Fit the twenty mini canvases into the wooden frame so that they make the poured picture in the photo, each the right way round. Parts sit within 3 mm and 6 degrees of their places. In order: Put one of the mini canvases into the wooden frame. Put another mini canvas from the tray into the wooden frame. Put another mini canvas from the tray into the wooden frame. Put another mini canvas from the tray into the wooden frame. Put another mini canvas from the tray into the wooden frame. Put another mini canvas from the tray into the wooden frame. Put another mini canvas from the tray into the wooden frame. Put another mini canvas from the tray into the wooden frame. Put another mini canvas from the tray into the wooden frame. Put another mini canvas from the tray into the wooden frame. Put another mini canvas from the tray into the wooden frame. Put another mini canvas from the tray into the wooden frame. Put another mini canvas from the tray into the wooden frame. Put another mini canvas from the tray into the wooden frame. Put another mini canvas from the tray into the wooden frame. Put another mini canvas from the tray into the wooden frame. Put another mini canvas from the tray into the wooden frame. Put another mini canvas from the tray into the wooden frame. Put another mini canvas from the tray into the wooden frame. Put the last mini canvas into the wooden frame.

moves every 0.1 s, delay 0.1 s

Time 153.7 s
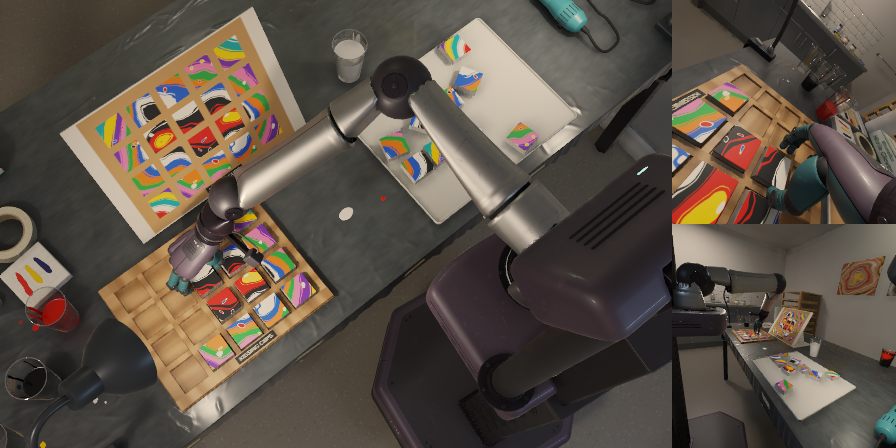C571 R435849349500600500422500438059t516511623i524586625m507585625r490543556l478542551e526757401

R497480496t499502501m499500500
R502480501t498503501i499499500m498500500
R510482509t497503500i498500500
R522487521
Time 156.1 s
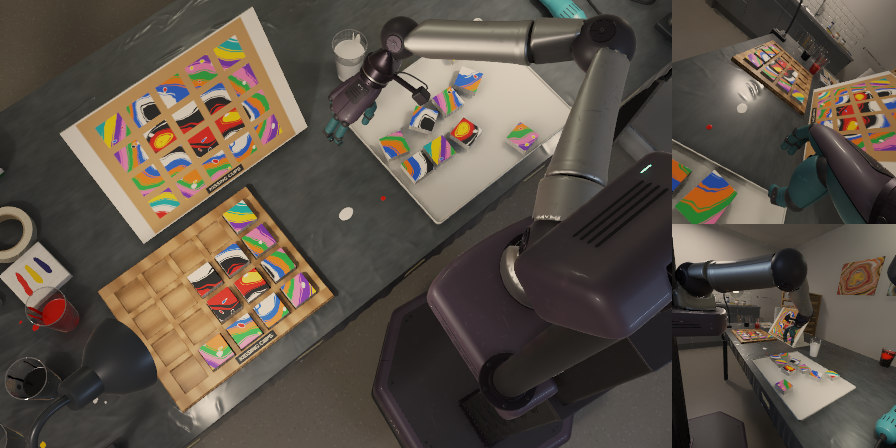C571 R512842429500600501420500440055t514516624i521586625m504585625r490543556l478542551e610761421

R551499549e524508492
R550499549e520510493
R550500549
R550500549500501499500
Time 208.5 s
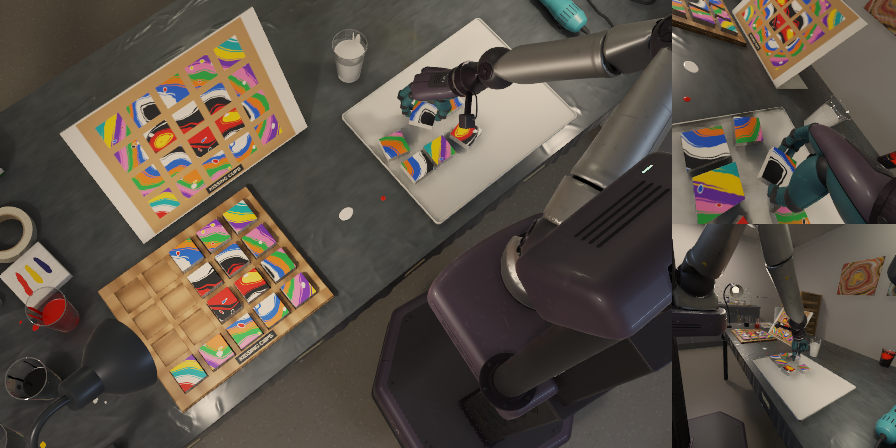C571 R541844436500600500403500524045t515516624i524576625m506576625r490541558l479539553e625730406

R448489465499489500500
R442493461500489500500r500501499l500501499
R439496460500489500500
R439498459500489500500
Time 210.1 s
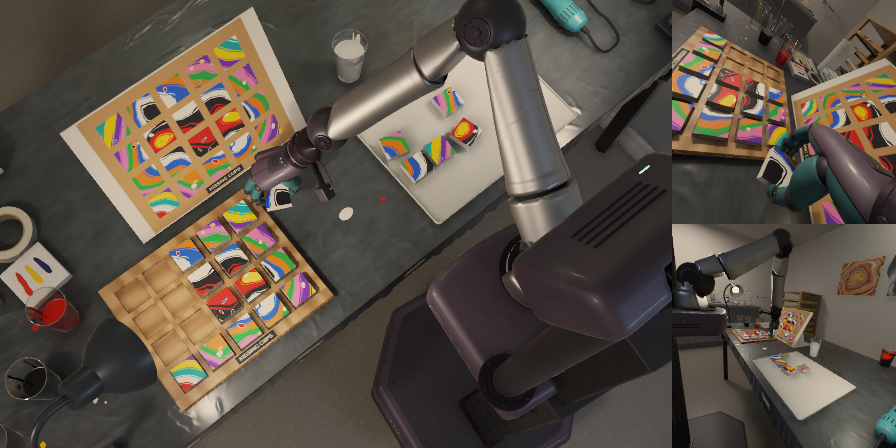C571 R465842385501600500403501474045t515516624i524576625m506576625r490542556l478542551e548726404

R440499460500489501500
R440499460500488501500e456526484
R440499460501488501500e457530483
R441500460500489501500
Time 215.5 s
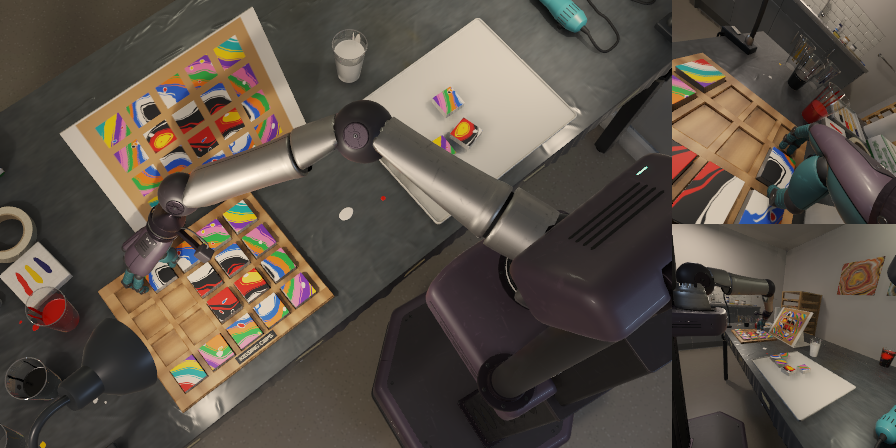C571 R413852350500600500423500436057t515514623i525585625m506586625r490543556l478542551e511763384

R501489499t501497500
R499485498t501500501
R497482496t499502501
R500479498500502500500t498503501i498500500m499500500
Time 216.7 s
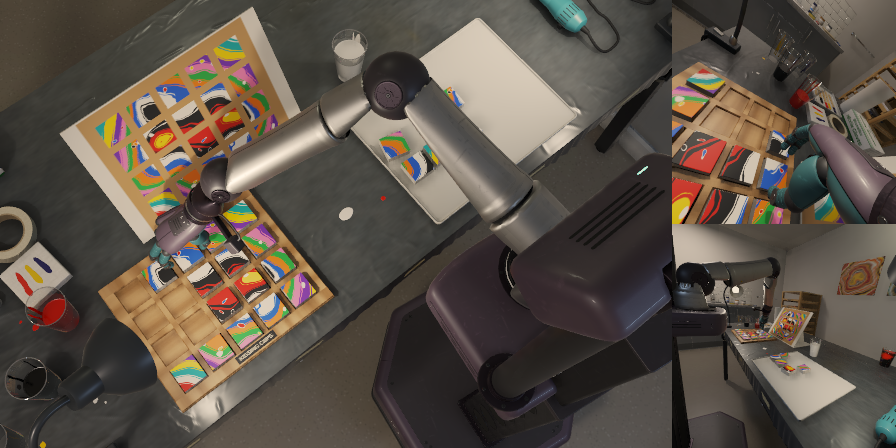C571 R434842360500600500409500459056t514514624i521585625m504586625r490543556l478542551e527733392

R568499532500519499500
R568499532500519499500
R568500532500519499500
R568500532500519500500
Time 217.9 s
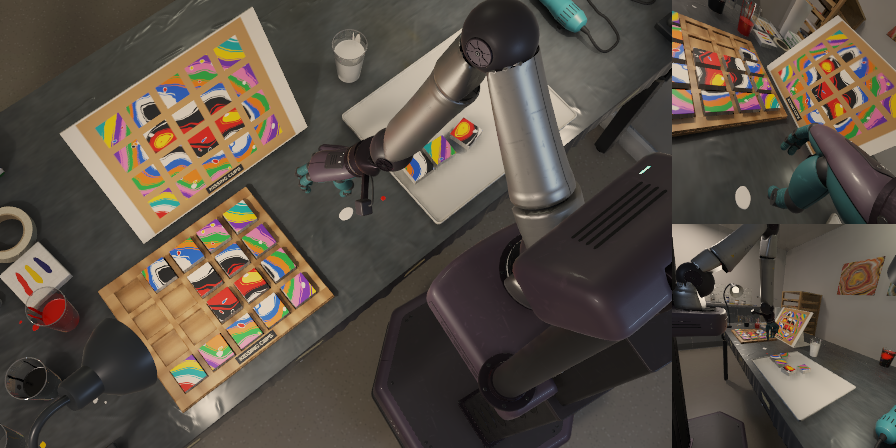C571 R500842394500600500403500525056t514514624i521585625m504586625r490543556l478542551e557706392

R568500532500519499500
R567500532500519500500
R568501531500519500500
R565501530500519500500
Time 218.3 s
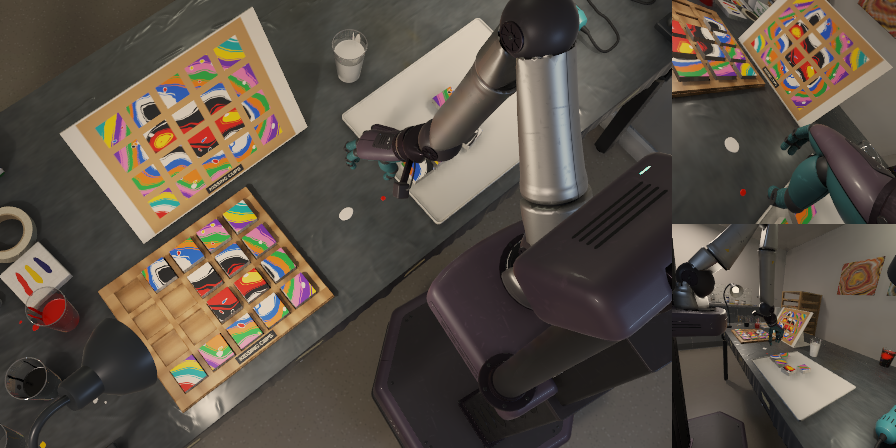C571 R525842407500600500412500548056t514514624i521585625m504586625r490543556l478542551e571704395

R561502528500519499500
R554504525500519499500
R547505521500519500500
R539506518500519500500
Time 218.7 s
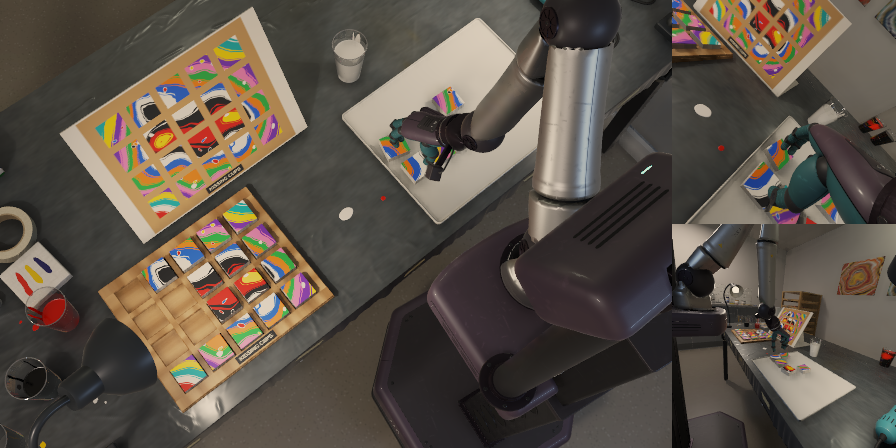C571 R542843415500600500423500564056t514514624i521585625m504586625r490543556l478542551e581705397

R531507514500519500500
R522507510501517499500
R514507506501514499500
R508506503501510499500
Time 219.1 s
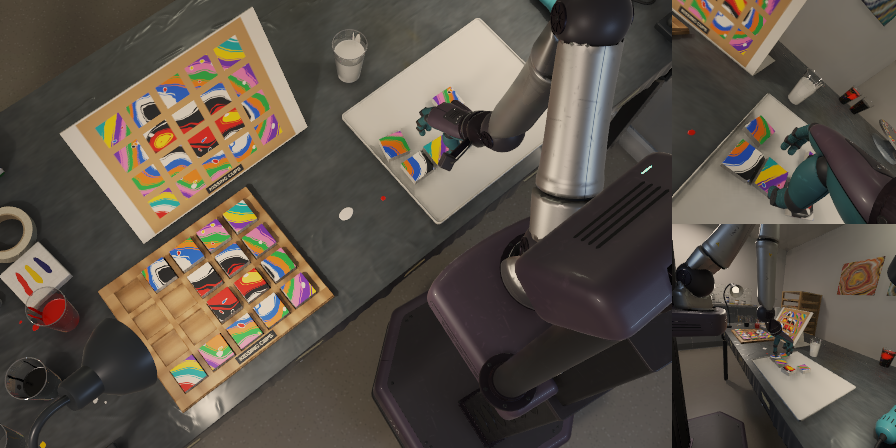C571 R552845420500600500439500580056t514514624i521585625m504586625r490543556l478542551e581706399

hold
R502501500500502500500
hold
hold
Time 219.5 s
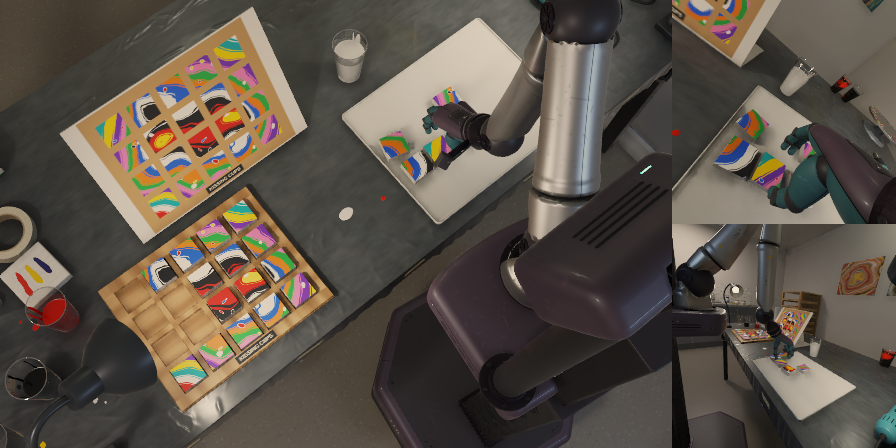C571 R553846421500600500443500582056t514514624i521585625m504586625r490543556l478542551e580707400

hold
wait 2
R499500499
hold
R499500499
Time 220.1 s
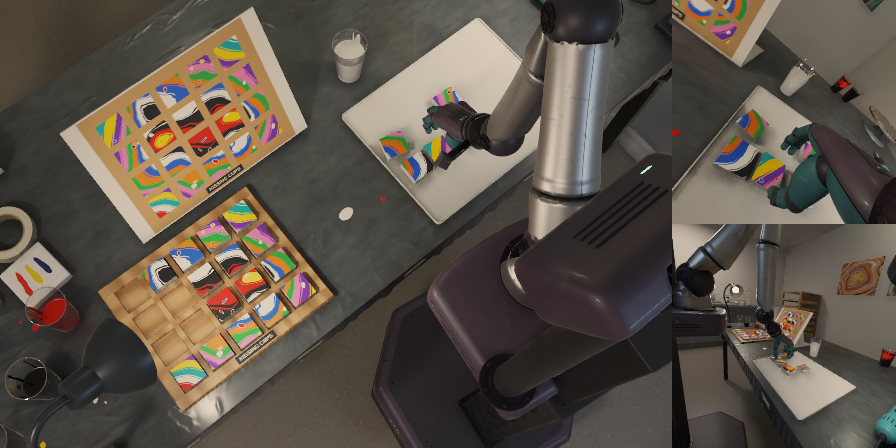C571 R553846421500600500443500582056t514514624i521585625m504586625r490543556l478542551e580707400

hold
hold
R500506499t501496500i503498500m502498500r501497510l501497509
R500512499
R500516499i502498500m502498500
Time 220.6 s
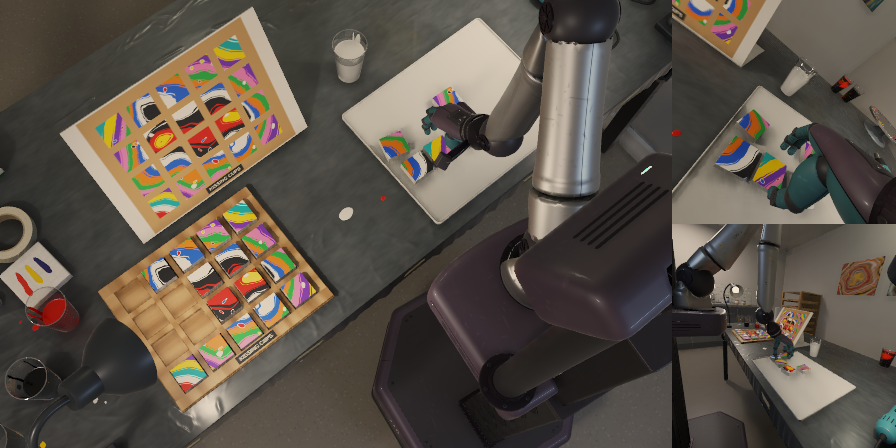C571 R553849420500600500443500582058t515511624i524584625m506584625r491540565l479539558e579709401

R500516499r500500502l500500502
R501513498r500500501
R501510499
R501507499
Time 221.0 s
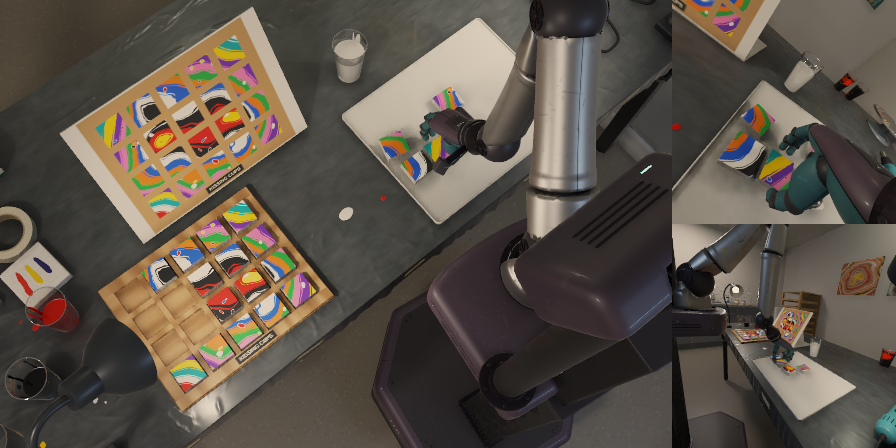C571 R553853420500600500443500582058t515511624i524583625m506584625r491540566l479539559e578714405

R500505499
hold
hold
hold
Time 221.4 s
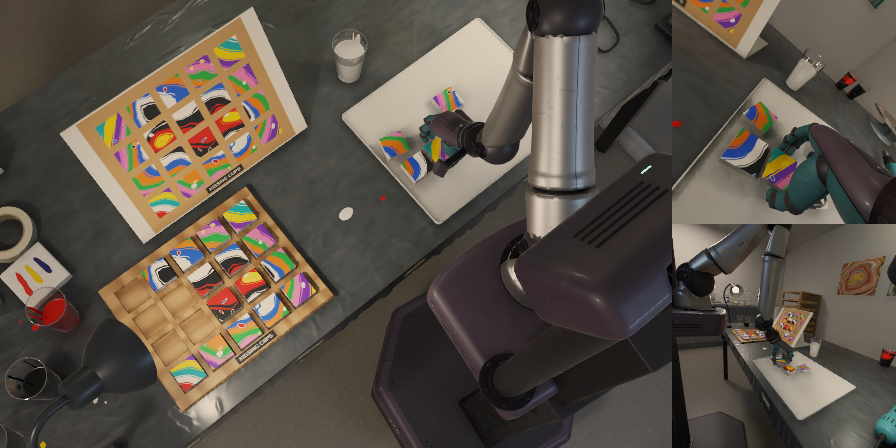C571 R553854420500600500443500582058t515511624i524583625m506584625r491540566l479539559e578715407

Rt500505500i500495500m500495500
hold
Rt500505500i500495500m500495500
Rt500504500i500495500m500495500
Rt500504500i500495500m500495500
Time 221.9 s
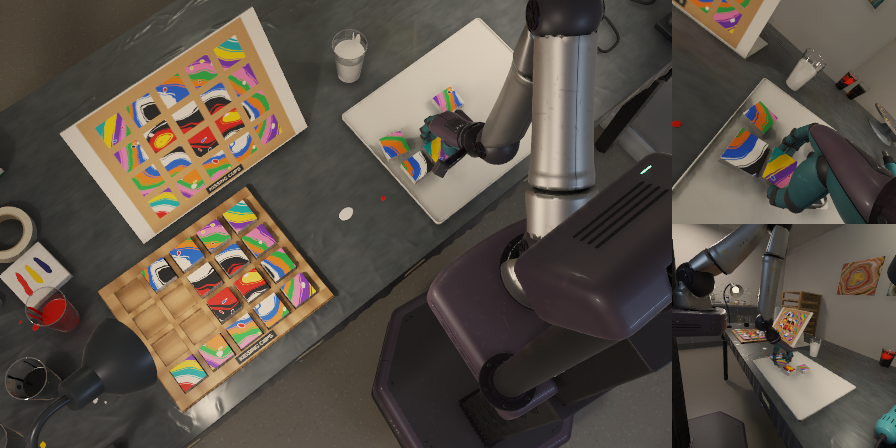C571 R553854420500600500443500582049t515515624i524578625m506579626r491540566l479539559e578715407

Rt501500500i500500501m500499500
Rt501506500i500499500m500498499r499500499
Rt501512498i499496499m500496498r500500497l501501498
R501498500t501516498i499493499m500494498
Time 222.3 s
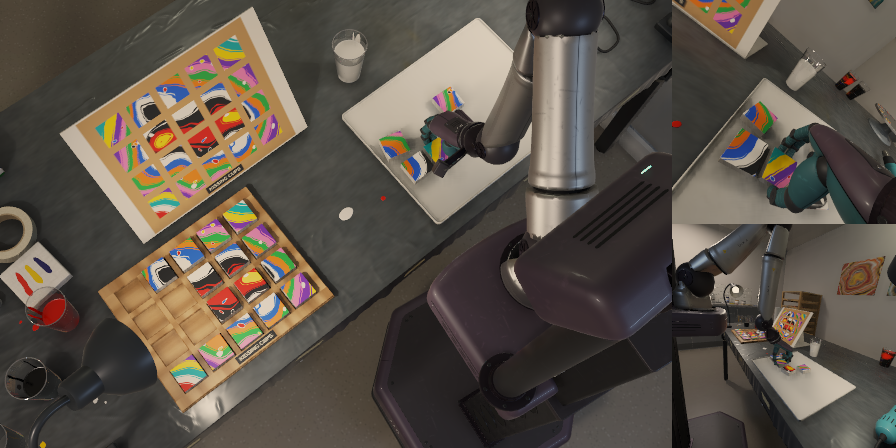C571 R553854420500600500443500582047t515516624i524577626m506577625r490540565l479539559e578715407

R501493500t500514498r500500497l501501497
R500485499t500514498i499492499m500492499r500500497
R498476498r500500497l500500498
R493471495r500500497l500500498
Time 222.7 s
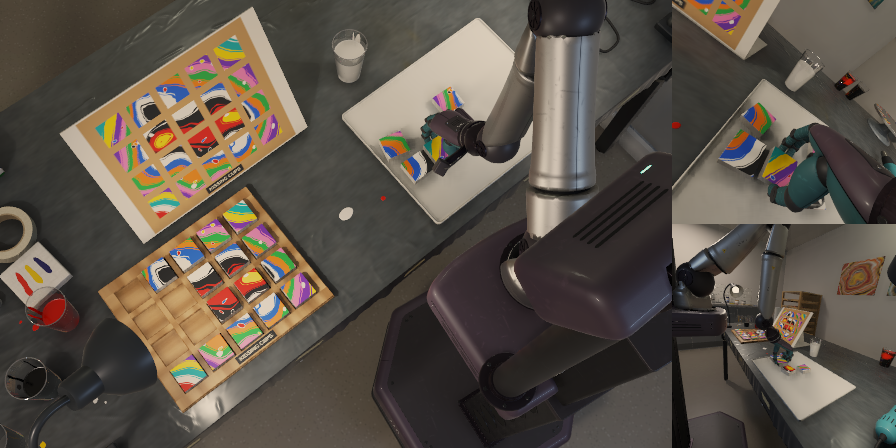C571 R553852420500600500443500582045t515517624i523577625m507577625r490540562l479540556e578711403

R479473488r500500497l500500498
R464479481500499500500
R449486474i500492499r500501497l500501498
R441491470
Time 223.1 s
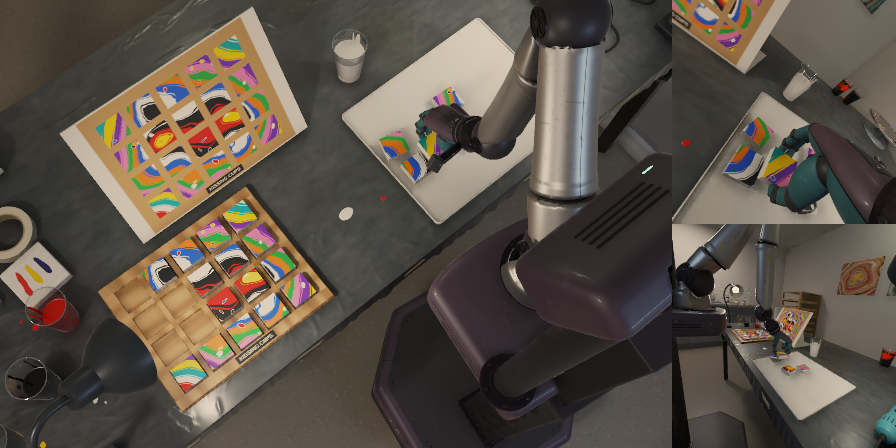C571 R543843415500600500443500582045t515516624i523577625m507577626r491540559l479540553e571704394

R437495467500499500500
R436497466500499500500m499492498r499501499l500501498
R435498465
R435499465500499500500
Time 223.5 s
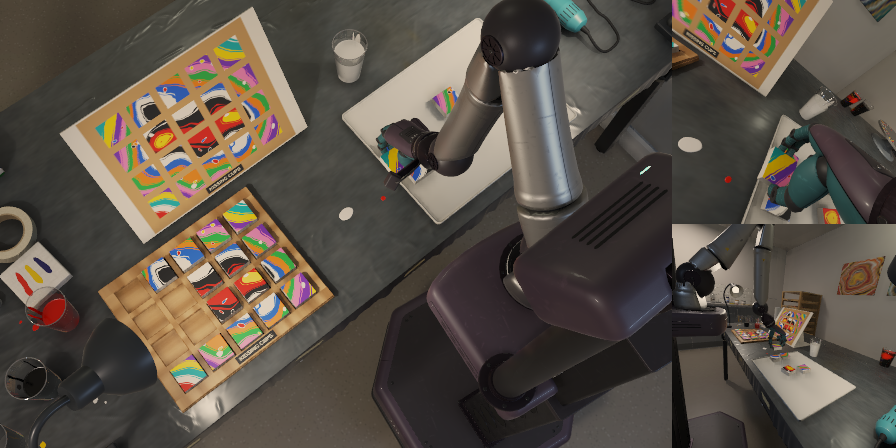C571 R521842404501600500442500581045t515516624i524577625m506577626r490541557l478542551e552703384

R435499465t501515498r500502499
R435499466500499501500e459504464
R435499466e463506463
R436499467500499501500e465507462
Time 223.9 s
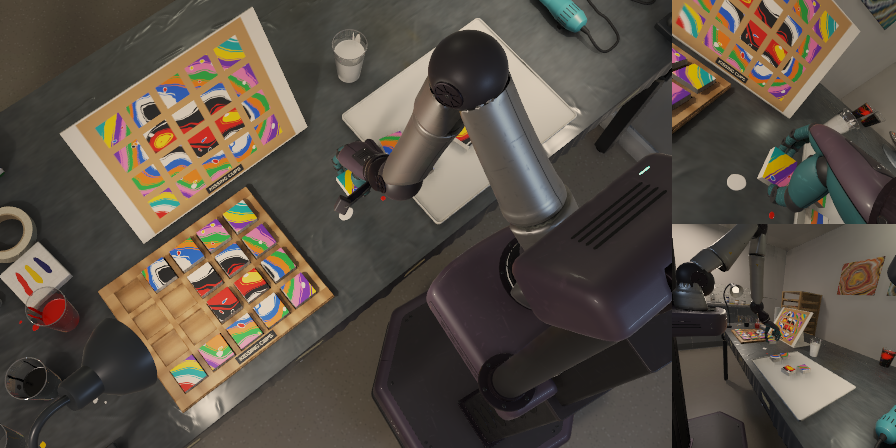C571 R502842394500600500441500581045t515516624i524576625m506577625r490543556l478542551e537704371

R436499466500499500500e467508460
R436499466500499500500
R435499466500499500500
R436499466
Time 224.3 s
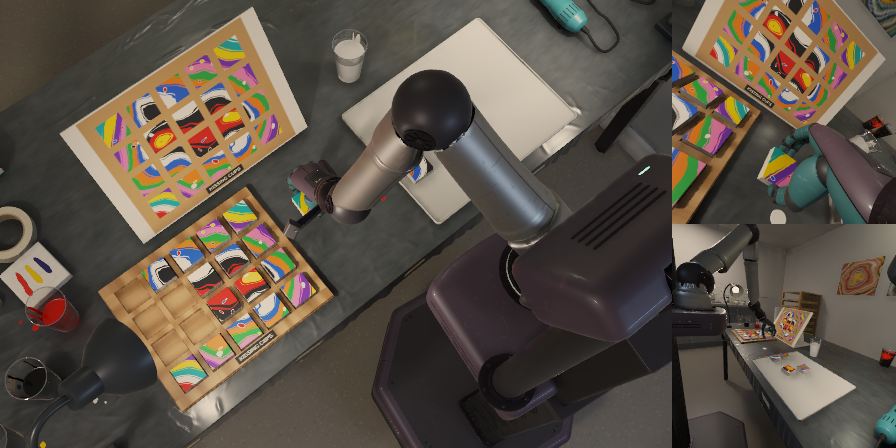C571 R481842383501600500440500580045t515516624i524576625m506577625r490543556l478542551e527707358

R436499466500499501500
R436499466
R436499466500499501500
R436499467500499500500
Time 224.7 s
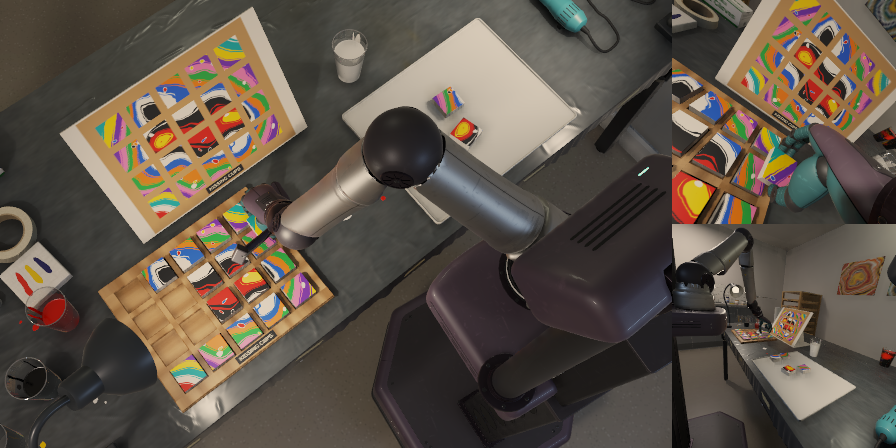C571 R459842371500600500440500580045t515516624i524576625m506577625r490543556l478542551e519713351

R436499466
R436499467500499500500
R436499466
R437499467500499501500
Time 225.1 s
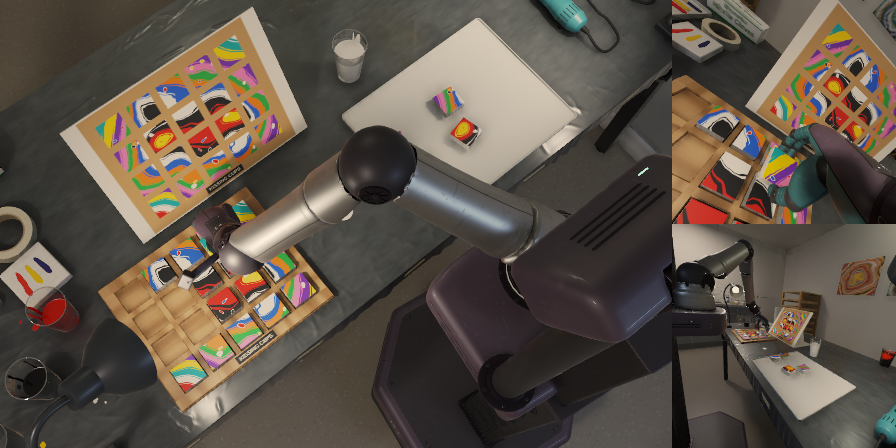C571 R434842358501600500439500579045t515516624i524576625m506577625r490543556l478542551e511724350

R439500468500499501500
R442501469e477547486
R447503472500499501500e479548482
R453504475500499501500e481549481
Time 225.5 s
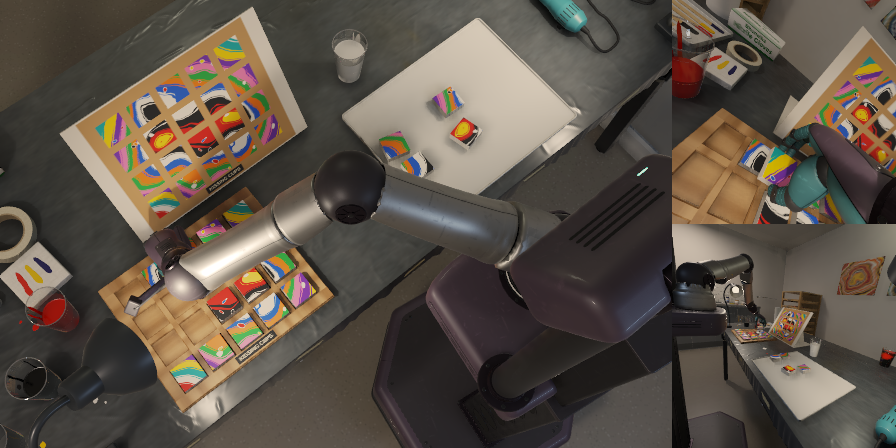C571 R416842349501600500438500578045t515516624i524576625m506577625r490543556l478542551e504739346

R461505480e485546482
R468505483500499501500e488544484
R478507488e491537486
R485508492e495530489
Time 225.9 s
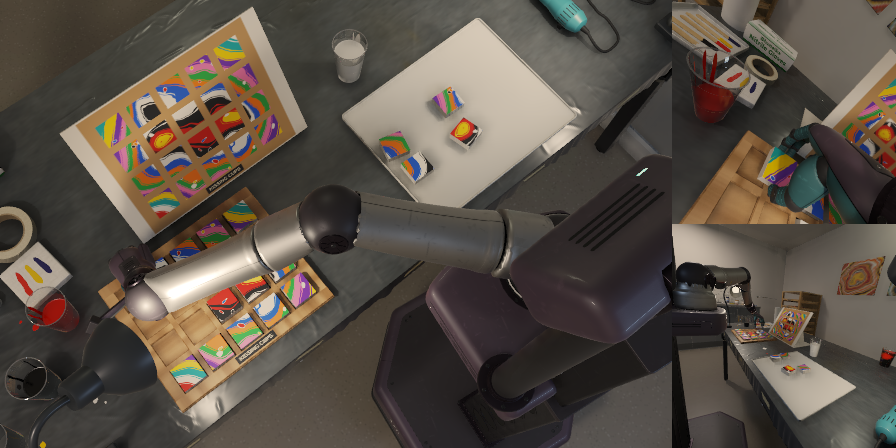C571 R403844342501600500437500578045t515516624i524576625m506577625r490543556l478542551e499753341

R493509496e496521491
R498508498
R500506499
R501504500
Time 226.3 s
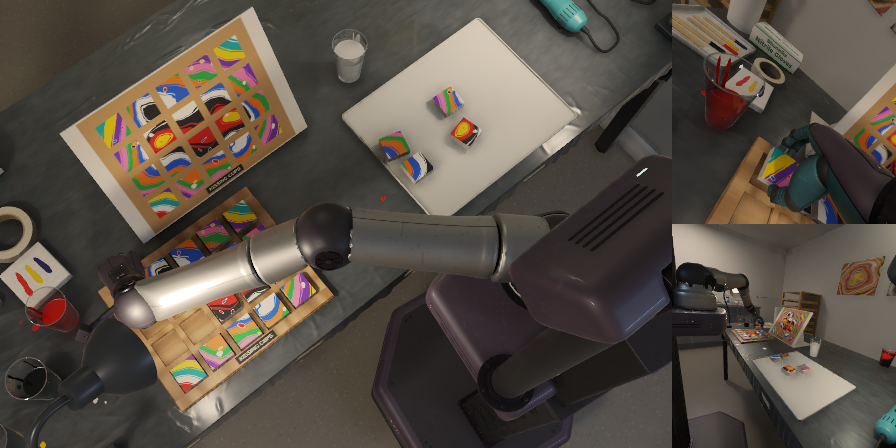C571 R400848340500600500437500578045t515516624i524576625m506577625r490543556l478542551e499758339

hold
hold
hold
hold
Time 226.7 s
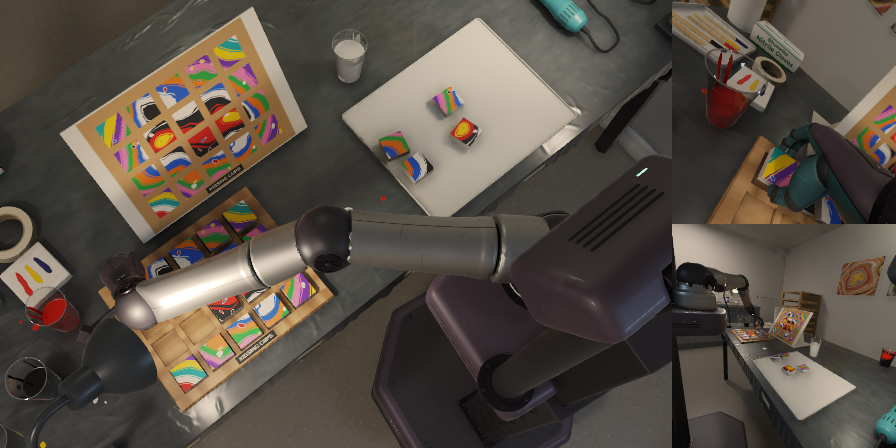C571 R400849340500600500437500578045t515516624i524576625m506577625r490543556l478542551e498759338

hold
hold
R503498500
hold
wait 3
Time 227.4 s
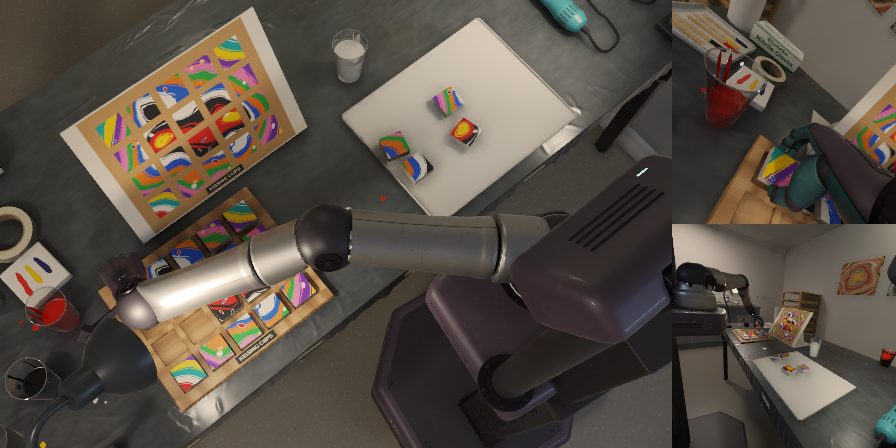C571 R400849341500600500437500578045t515516624i524576625m506577625r490543556l478542551e499758339

R502502499
R502505498500499500500
R502508498
R501508498
R501506499
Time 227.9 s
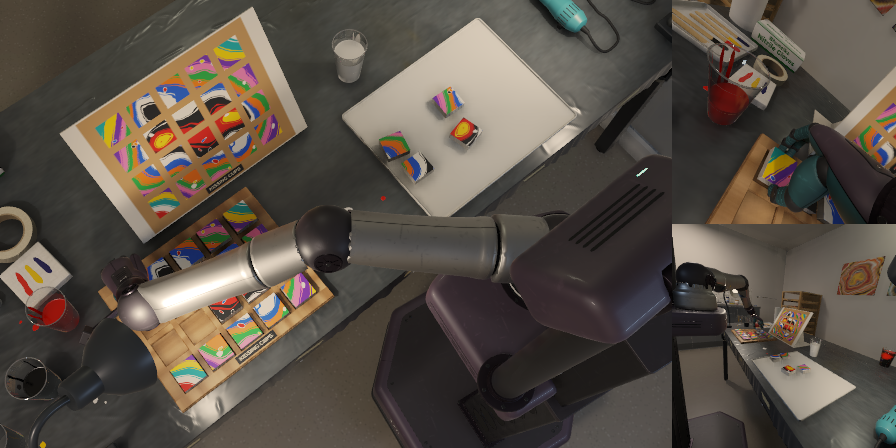C571 R400851340500600500436500577045t515516624i524576625m506577625r490543556l478542551e498760338

R501504499
R502502500
hold
R502499500
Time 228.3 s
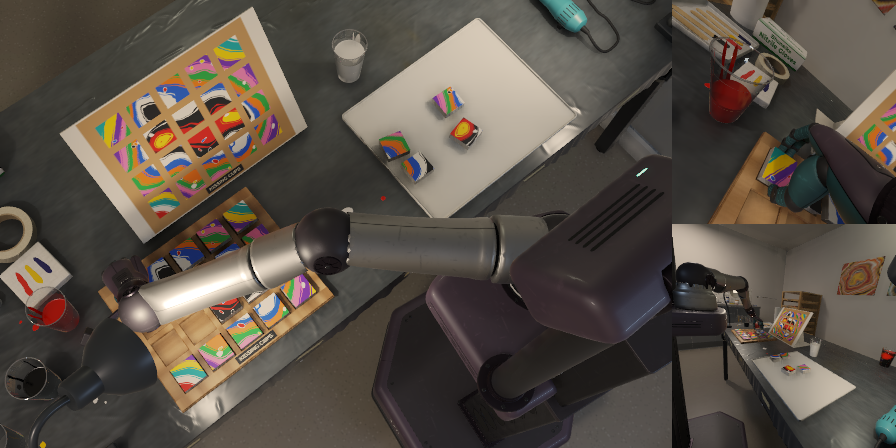C571 R400852340500600500436500577045t515516624i524576625m506577625r490543556l478542551e498761338

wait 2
Rt501508499i499496499m500496499
R501500500t499500500i500499500m500499500
Rt500498500i500502500m500502500
Rt500496500i500504500m500505500
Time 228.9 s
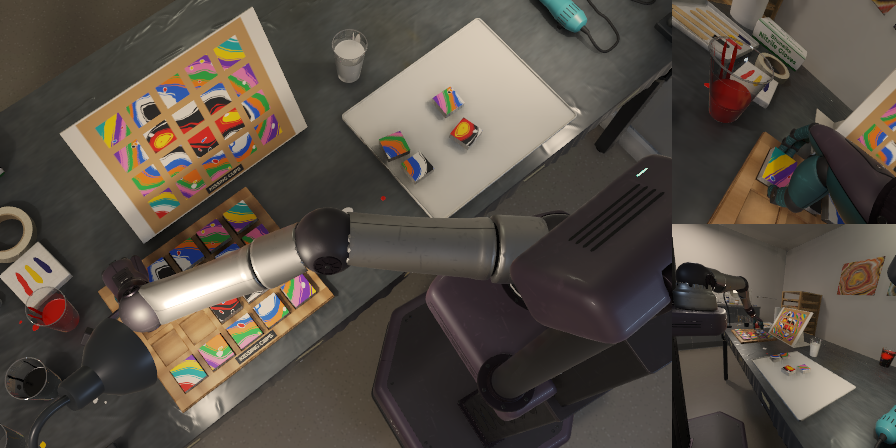C571 R400853340500600500436500577049t514514624i524578625m506578626r490543556l478542551e498761338

Rt500495500i500507500m500507500r500499502l500499501
Ri500505500r500497503l501497503
Rt500498500m500502500r500498506l500499504
Rr500499504l500499503
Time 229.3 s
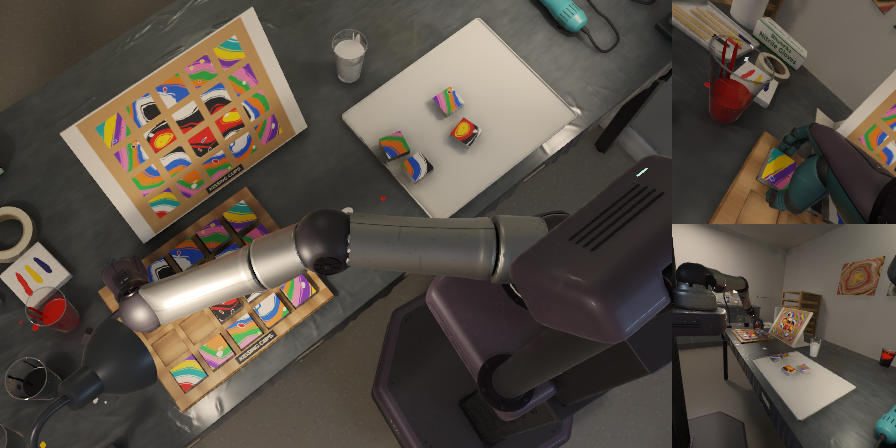C571 R400853340500600500436500577059t514510624i524583625m506584626r490540559l479540553e498761338

Rl500500506
Rr500501504
R502495499
R502489499r500500502
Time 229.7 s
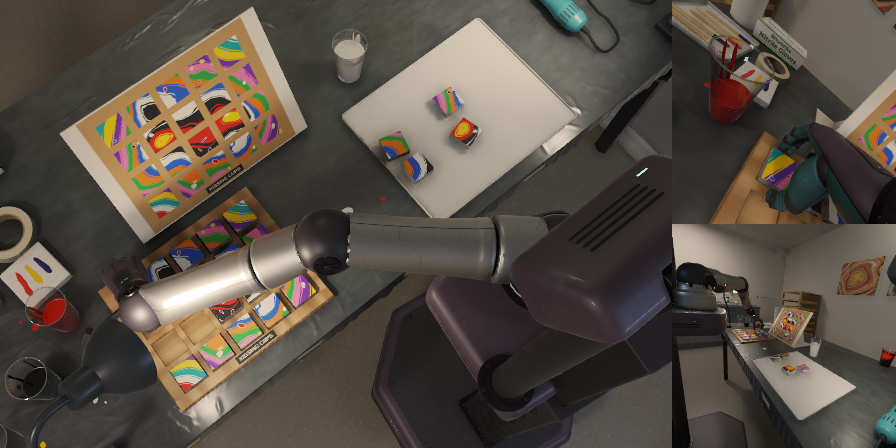C571 R400852340500600500436500577058t514510624i524583625m506583626r490541564l478539559e498761338

R504480501500502500500r500500502
R506473503500506500500r500499501
R516473509500511500500
R529478517500515500500r500499501
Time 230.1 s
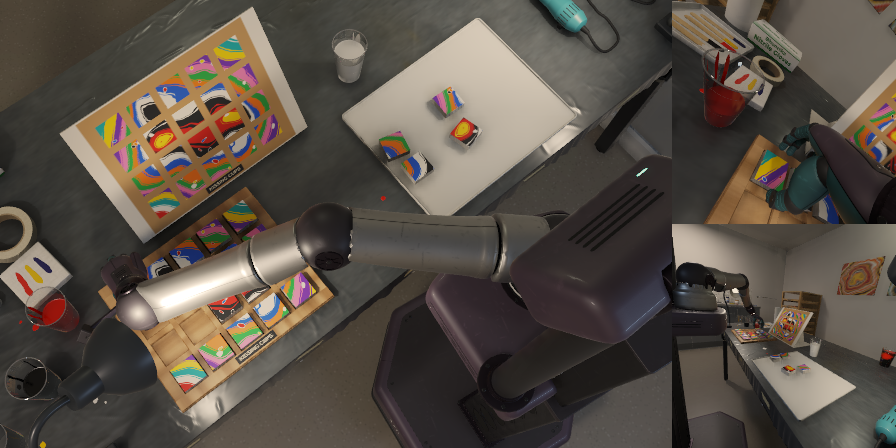C571 R402845341500600500441500580058t515510624i524583625m506583626r490540566l478540559e499755339

R544486526500518500500
R554491533500520500500e513456515
R560495536500521500500e515457515
R563496537500522499500e516461514
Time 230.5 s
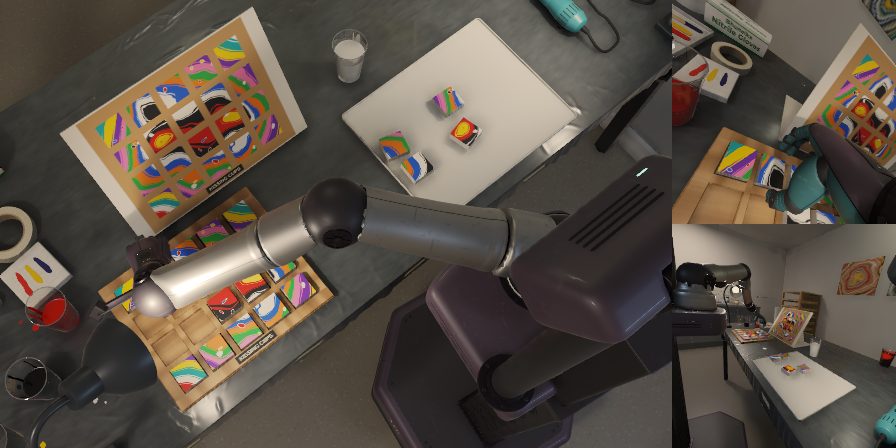C571 R417842351499600500459500591058t515510624i524583625m506583626r490540566l478540559e503740344

R564498538500522499500e516466515
R563499538500521499500e516470515
R563499538500521499500e516473515
R563499538500521499500e516475515
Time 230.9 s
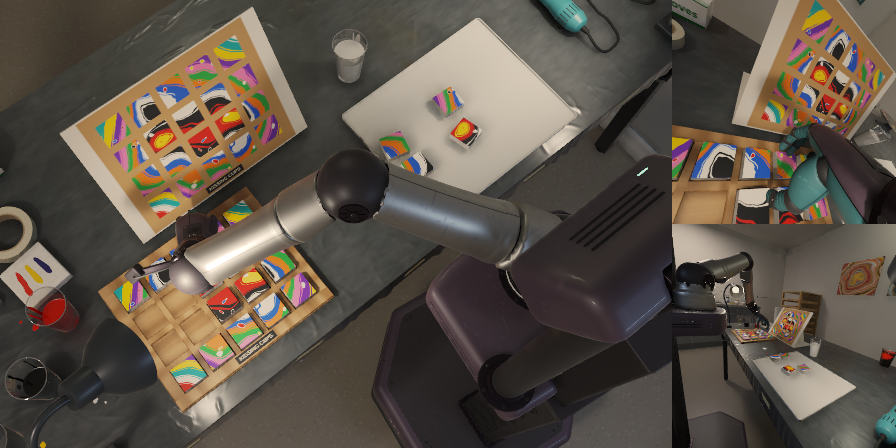C571 R438841364500600500483500598058t515510624i524583625m506583626r490540566l478540559e509729349

R563499538500521499500e516477515
R563499538500521500500e516479515
R563500538500521500500e517481515
R563500538500521500500e517483516
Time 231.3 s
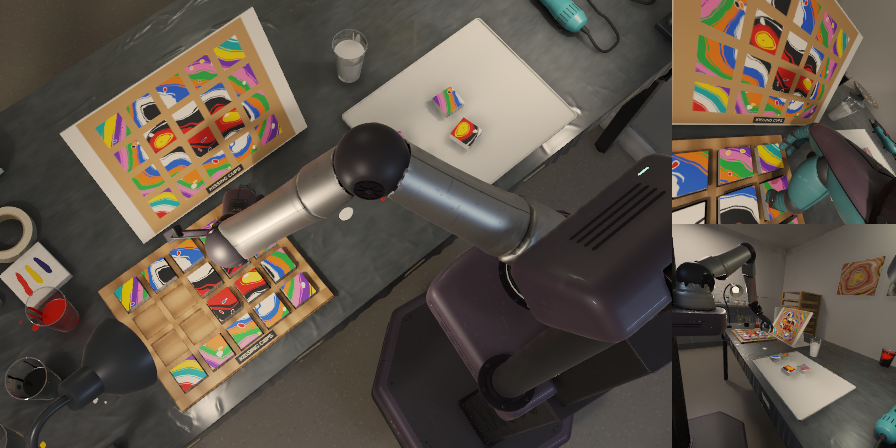C571 R458841377499600500507500600058t515510624i524583625m506583626r490540566l478540559e514721354

R563499538500521499500e517484516
R563499537500521499500e516485517
R563499538500521499500e516487517
R563499538500521499500
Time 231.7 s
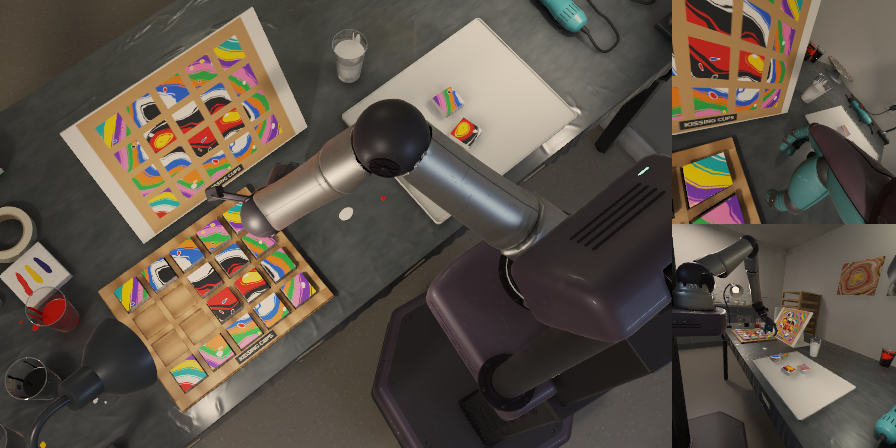C571 R478842390500600500531500595058t515510624i524583625m506583626r490540566l478540559e520715360

R563499538500521500500
R563499537500521500500
R563500537500521500500
R563501538500521499500e516494520
